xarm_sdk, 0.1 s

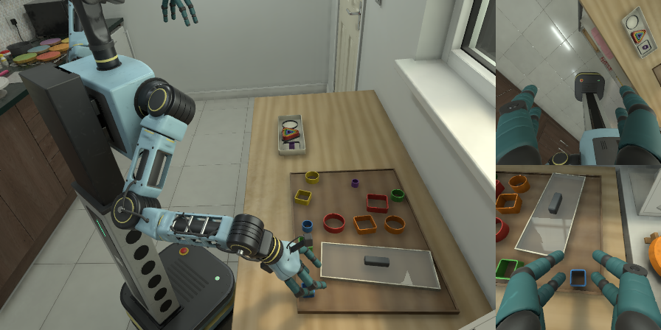R 65 -672 72, 45 -46 -77, -71 -70 0, 39, tips 19 -28 131, 19 28 131, -19 27 131, -19 -27 131. L 437 167 477, 0 0 -100, 0 -100 0, 112, tips 19 66 131, 19 -66 131, -19 -66 131, -19 66 131. Base. Camera -335 -932 775, 54 59 -60, 68 -73 -10
right.set_servo_cartesian([65.4, -671.9, 71.6, -179.9, -39.9, -45.7])
right.set_gripper_position(298)
right.move_thumb(18.6, -27.7, 131.2)
right.move_index(18.6, 27.6, 131.3)
right.move_middle(-18.6, 27.1, 131.5)
right.move_ring(-18.6, -27.3, 130.8)
left.set_servo_cartesian([436.7, 167.4, 477.3, -180.0, 0.1, 0.0])
left.set_gripper_position(850)
left.move_thumb(18.6, 66.1, 131.0)
left.move_index(18.6, -66.1, 131.0)
left.move_middle(-18.6, -66.1, 131.0)
left.move_ring(-18.6, 66.1, 131.0)
base.move(0.0, 0.0, 0.0)

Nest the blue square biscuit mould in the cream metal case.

right.set_servo_cartesian([65.4, -671.2, 67.0, -179.9, -39.9, -45.7])
right.move_index(18.6, 27.7, 131.2)
right.move_middle(-18.6, 27.3, 131.5)
right.move_ring(-18.6, -27.4, 131.6)
left.set_servo_cartesian([436.6, 167.4, 477.3, -180.0, 0.1, 0.0])
